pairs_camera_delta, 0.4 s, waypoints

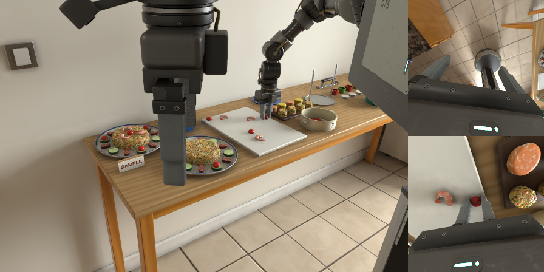R 276 -91 1427, -1 89 46, 88 -21 42, 24. L -24 5 342, -1 89 46, 5 -46 88, 110. Camera 604, 1 -89 -46

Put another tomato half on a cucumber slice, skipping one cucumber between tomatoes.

R: position x=-9 y=-20 z=-22 rotation rx=+0.0 ry=+1.4 rz=+0.7 grip=-2 | L: position x=+0 y=+0 z=+0
